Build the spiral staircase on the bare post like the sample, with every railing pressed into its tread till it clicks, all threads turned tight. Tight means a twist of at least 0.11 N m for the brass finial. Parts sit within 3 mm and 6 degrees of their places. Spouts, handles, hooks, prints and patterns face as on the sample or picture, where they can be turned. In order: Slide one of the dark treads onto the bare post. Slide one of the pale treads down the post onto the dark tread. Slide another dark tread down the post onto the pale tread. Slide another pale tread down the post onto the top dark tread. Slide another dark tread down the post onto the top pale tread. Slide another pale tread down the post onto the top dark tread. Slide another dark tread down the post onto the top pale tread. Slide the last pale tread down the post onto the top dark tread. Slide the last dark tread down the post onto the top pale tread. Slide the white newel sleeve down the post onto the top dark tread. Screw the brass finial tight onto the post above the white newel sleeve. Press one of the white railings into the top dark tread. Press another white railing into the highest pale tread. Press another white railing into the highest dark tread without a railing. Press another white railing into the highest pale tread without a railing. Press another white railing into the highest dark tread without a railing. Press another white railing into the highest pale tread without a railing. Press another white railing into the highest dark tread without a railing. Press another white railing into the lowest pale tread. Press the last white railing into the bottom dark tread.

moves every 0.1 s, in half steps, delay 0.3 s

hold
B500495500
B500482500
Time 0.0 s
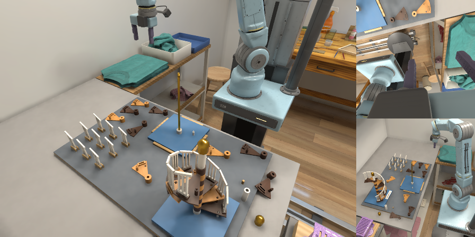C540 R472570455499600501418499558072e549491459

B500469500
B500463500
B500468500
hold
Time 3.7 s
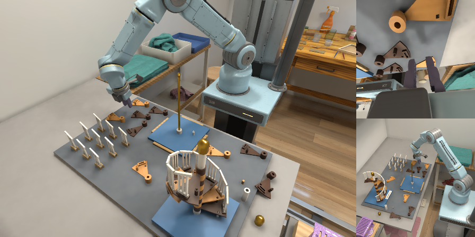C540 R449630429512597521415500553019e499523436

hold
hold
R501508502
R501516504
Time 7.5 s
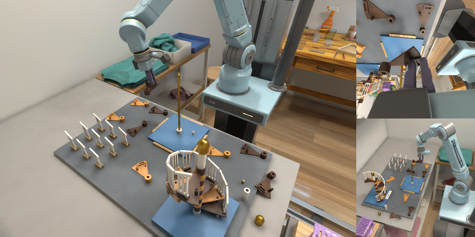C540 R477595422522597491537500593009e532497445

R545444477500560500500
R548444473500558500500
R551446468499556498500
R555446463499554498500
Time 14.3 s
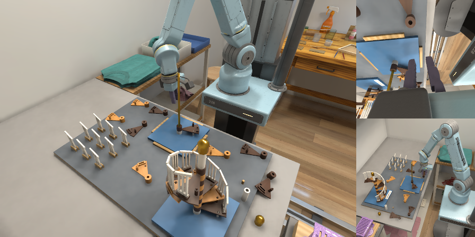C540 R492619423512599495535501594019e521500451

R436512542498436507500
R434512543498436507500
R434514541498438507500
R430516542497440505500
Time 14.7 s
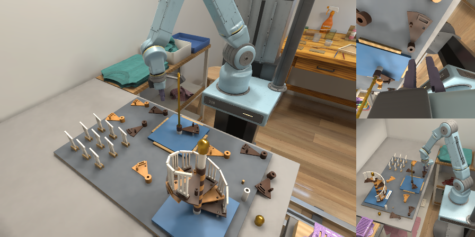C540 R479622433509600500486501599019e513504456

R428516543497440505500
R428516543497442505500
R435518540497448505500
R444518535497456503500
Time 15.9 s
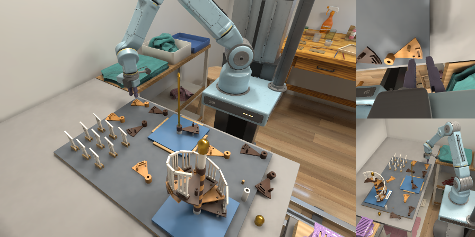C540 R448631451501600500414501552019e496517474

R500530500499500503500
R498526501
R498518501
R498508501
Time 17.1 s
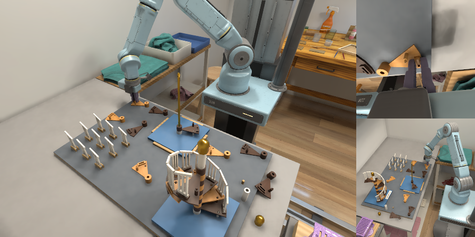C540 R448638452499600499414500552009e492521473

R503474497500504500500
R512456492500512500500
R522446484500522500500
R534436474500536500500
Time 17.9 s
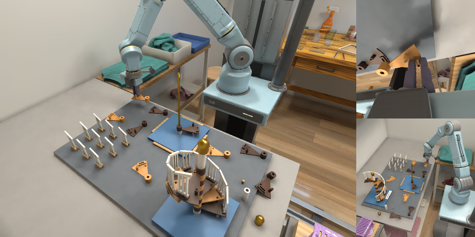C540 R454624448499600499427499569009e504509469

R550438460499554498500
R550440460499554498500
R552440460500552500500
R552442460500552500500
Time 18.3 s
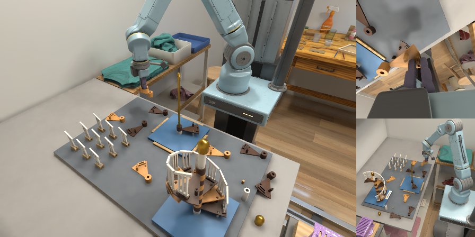C540 R465610439498600500459499591009e519499462

R552442460500552500500
R552442460500552500500
R554440459500552500500
R554440459500552500500
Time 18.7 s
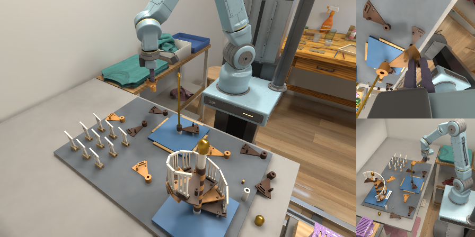C540 R476597430499600501498499600009e534493459

R553440457500552500500
R555442456500552500500
R557442456499550498500
R557444456499550498500
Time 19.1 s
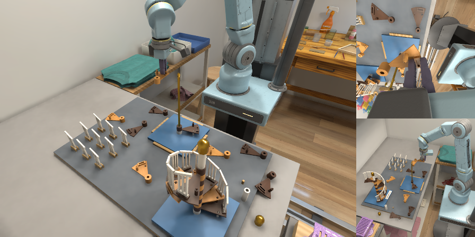C540 R488584422498600501537500593009e548489460

R556446454500550500500
R556452454500548500500
R557458456500546500500
R549476463500540500500
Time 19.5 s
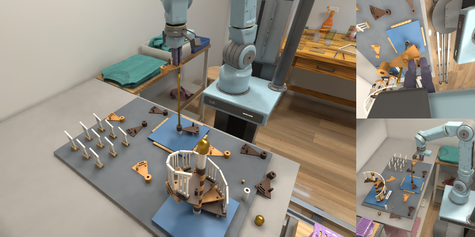C540 R500571412499600502569499572009e557487462

R536494469500530500500
R522510482500516500500
R510518492500508500500
R504514499
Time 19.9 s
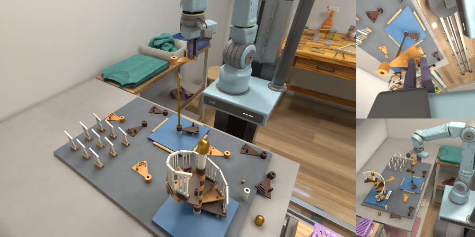C540 R511564403499600502588500547009e560487462

hold
hold
hold
R501512497498500501500
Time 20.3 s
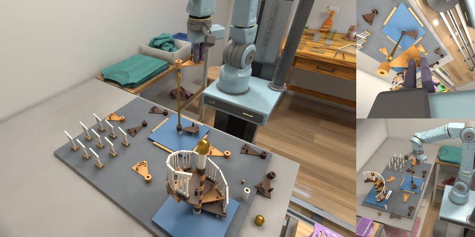C540 R513567401499600502591500541009e560487462

R501524497496500501500
R501528497
R500522500
R500514500
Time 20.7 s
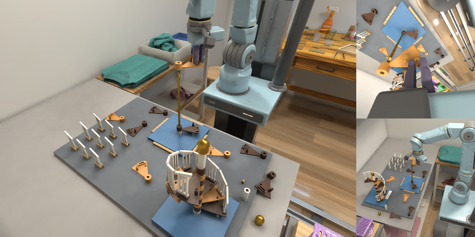C540 R514569401499600500591501541009e560487461

hold
hold
hold
R500514500
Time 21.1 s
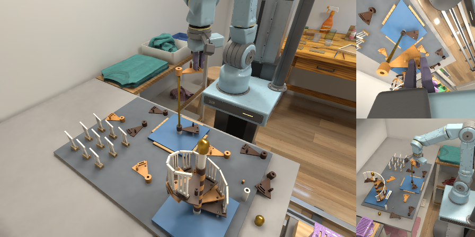C540 R513573401499600500591501542009e559487461

R500532500
R500558500
R500578500
R500594500
R500600500e447516461
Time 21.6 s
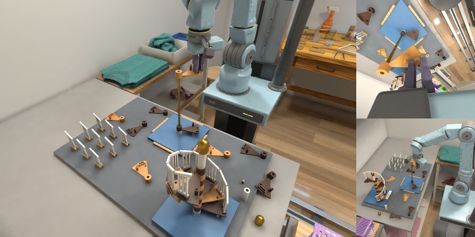C540 R513577401499600500591501541009e556488458

R500600500
R500600500
R502598499
R500592500
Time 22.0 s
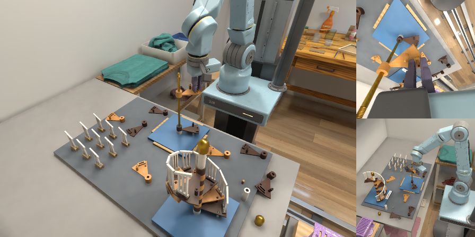C540 R513598401499600500591501541009e545492449

R501576502
R500554500
R500534500
R500522500
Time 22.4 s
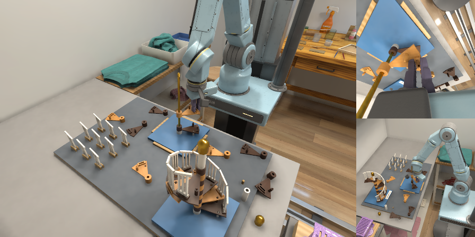C540 R514619400499600500591501542009e535499437

R500510500
hold
hold
R500500500500500500510
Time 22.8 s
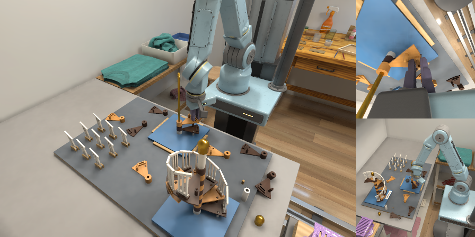C540 R514626400499600500591501542009e532501432

hold
hold
hold
hold
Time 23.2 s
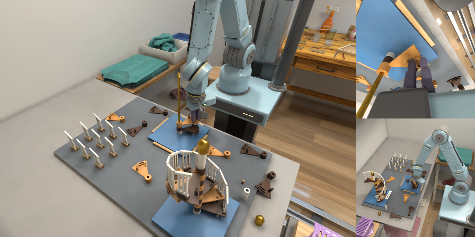C540 R514626400499600499591501542015e532501432

hold
R500486500
R498472501500500500516
R497460509
R493454523500502500500
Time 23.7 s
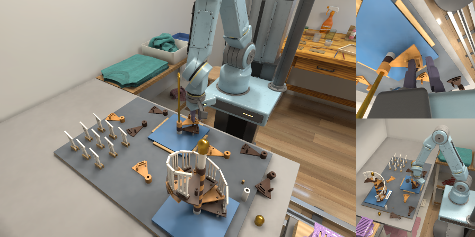C540 R514625400499600500591501542019e533501433

R488462552500506500500
R482476580502510499500
R473492595502516499500
R465502596502522499500e490492547
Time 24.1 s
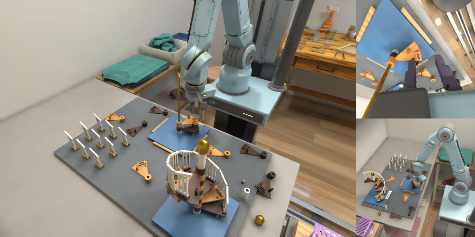C540 R512616406499600499592501540035e537496443

R454506576503528501500e479500532
R442506549503532501500
R429506513504538501500
R416506488504544501500
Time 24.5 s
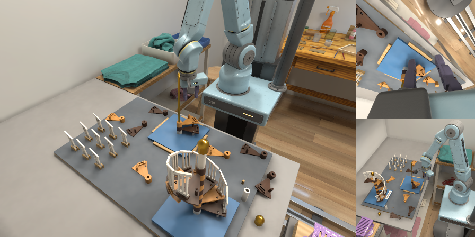C540 R504616426499600501597501525035e536494452

R411508468504548501500
R412510458504548501500
R414514451504548501500
R416516450504548501500
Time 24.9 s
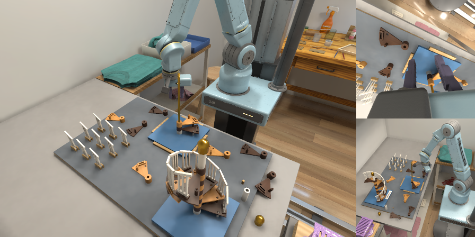C540 R487617425500600504600500493035e526498448

R417518452504548499500
R417520452504548499500e447556454
R419526453504550499500e448560456
R422528456504548499500e450564458
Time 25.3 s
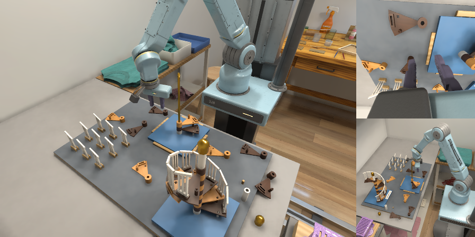C540 R469620414503600507591501458035e516508437

R428530461504544499500e454564463
R439530470502538499500
R460526482500528500500
R478518490500516500500
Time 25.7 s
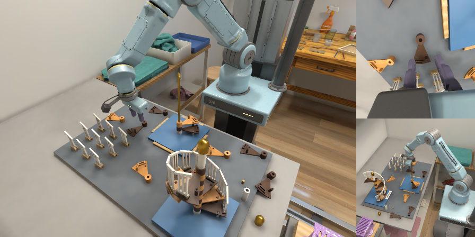C540 R452626405507599509570501428035e505522427

R490510495
hold
hold
hold
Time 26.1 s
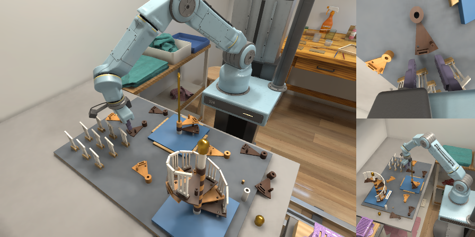C540 R446631402509599508559501419035e500529424

R503508501
R503516501
R504526501499500498500
R504530501497500499500
R504526501
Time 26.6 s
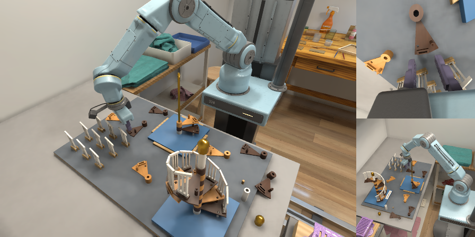C540 R446632402509599508559501419035e500530424

R504518499
hold
hold
R500500500500500500465
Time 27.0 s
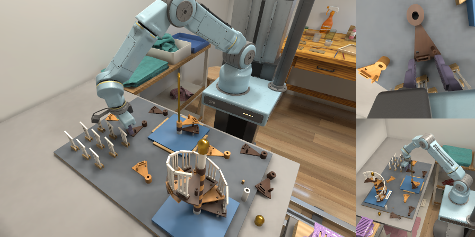C540 R447637402509599507559500419035e498532423

hold
hold
hold
hold
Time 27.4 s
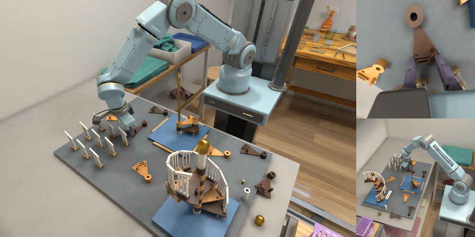C540 R447638402509599507559500419030e498532423

hold
hold
hold
R500490500
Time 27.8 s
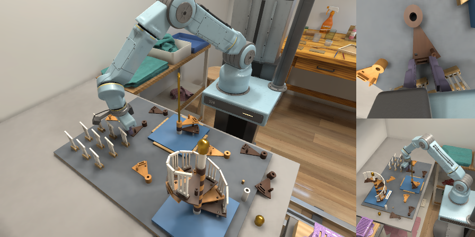C540 R447638402509599507559500419025e498532423

R503478501500498500500
R511464503500490500500
R520456504500480500500
R534442506500468500500
R543434509500458500500
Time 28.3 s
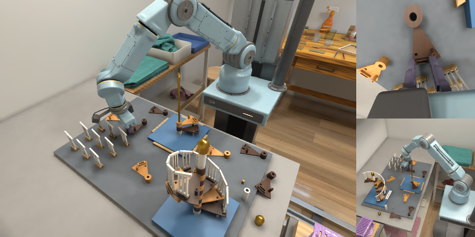C540 R448634402509599507562500421025e500529424

R549430509500450500500e545440534
R549432509502446499500
R549436507502444499500
R550438504499444498500
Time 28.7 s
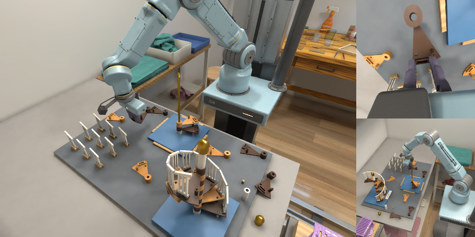C540 R457620404506599509582500443025e509517429

R548440505499442498500
R546444506502442499500
R546446504502440499500
R546448504500438500500
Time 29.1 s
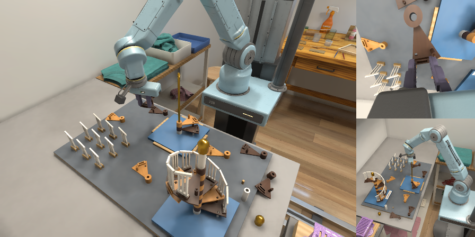C540 R467606405502599511599500483025e520506437

R542450505500438500500
R540452501500438500500
R540456501500436500500
R541458503500436500500
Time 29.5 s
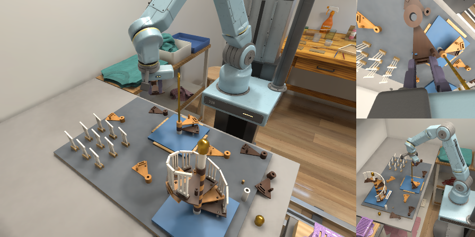C540 R477595406496599511596501529025e531498444

R540458501502436499500
R540460499501434497500
R538462500499432498500
R537464503500432500500
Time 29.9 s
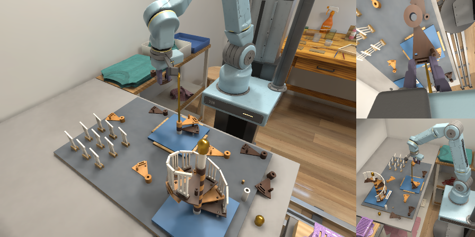C540 R486585406491599508571501570025e541492451

R538466500500432500500
R538468500500432500500
R536470501500430500500
R536470501500430500500
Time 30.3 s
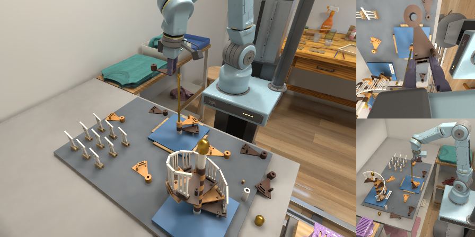C540 R494577406489599503527500596025e550489458

R534474499500430500500
R534474499500430500500
R534476499500430500500
R534480499499432498500
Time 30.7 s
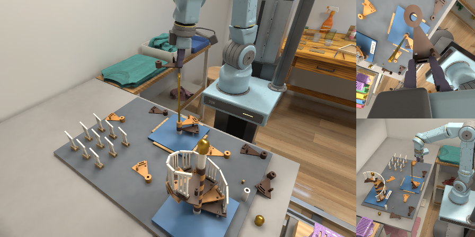C540 R502571406488599497476500597025e559487463

R530486501499436498500
R525492500500444500500
R519498500500462500500
R511504501500478500500
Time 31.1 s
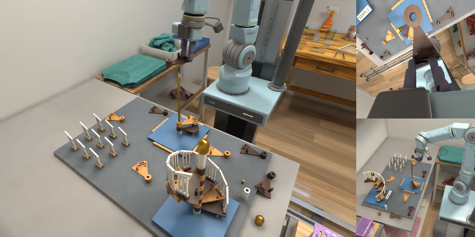C540 R509566406492599492432500573025e565487467

R504504501498490501500
R500502500
R500500500500500500500
hold
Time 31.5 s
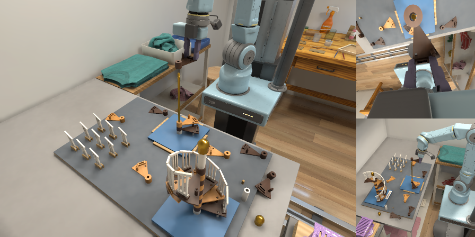C540 R512567406493599490418500558025e567486468

R500502500
R500512500501500502500
R499522498
R499526498501502502500
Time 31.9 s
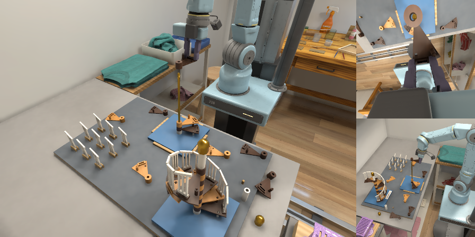C540 R512567406493599490418500558025e567486468

R500524500
R500514500
R500504500
hold
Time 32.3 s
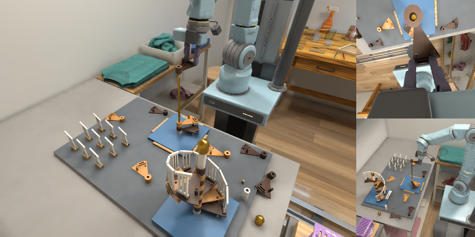C540 R512572406492599490419499558025e565487467

hold
R500512500
R500528500
R500552500
R500572500
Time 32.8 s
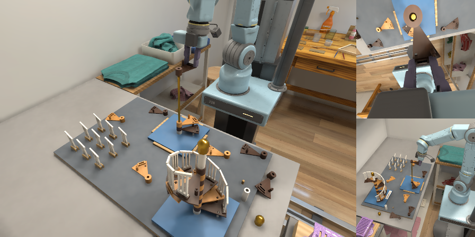C540 R512573406492599490419499558025e565487466

R500586500502500499500
R500592500
R500592500e433514463
R500592500
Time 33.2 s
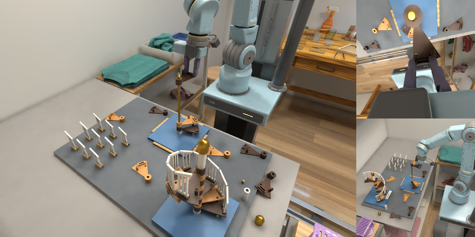C540 R512585406492599491419499558025e557488461

R501590502
R502586499
R500566500500500500500
R500546500
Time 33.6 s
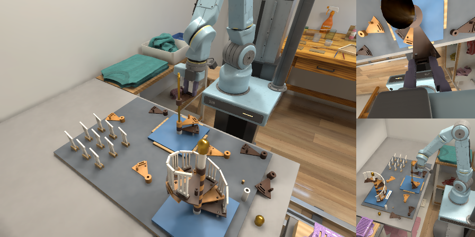C540 R512606406493599491419499558025e542492452

R501530502
R500520500
R500508500
hold
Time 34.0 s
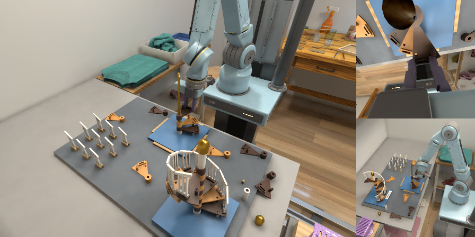C540 R512619406493599491418500558025e535496443

hold
R500500500502500499510
hold
hold
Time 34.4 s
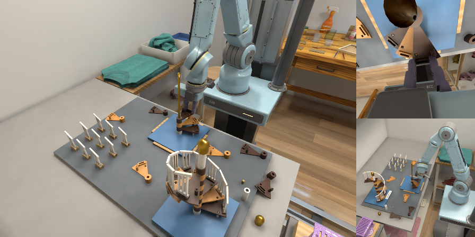C540 R512621406493599491418500558025e535497442

hold
hold
hold
R501488502
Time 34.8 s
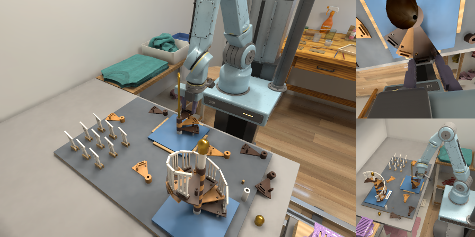C540 R512621406493599491418499558035e535497442

R504478501500500500484
R509472497
R517472488
R532474475501498497500
R547478457503496497500
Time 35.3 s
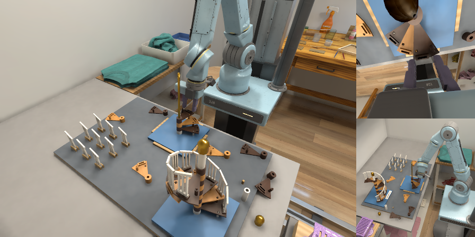C540 R513617406493599491418499558023e537495445

R549494439505496496500
R543514427505496496500
R530540414506494494500
R521556411506494494500
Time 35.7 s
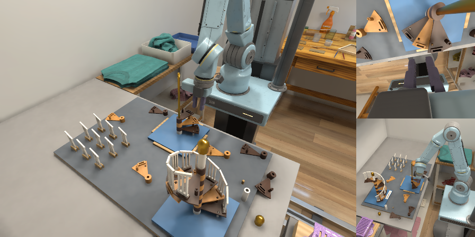C540 R522613397495600493417500556019e542494443

R511562418507494496500
R506558437
R502544461501498497500
R500528481
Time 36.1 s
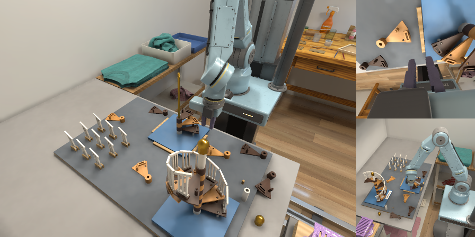C540 R527623379499600498415500553019e537504424

R500514494
hold
hold
hold
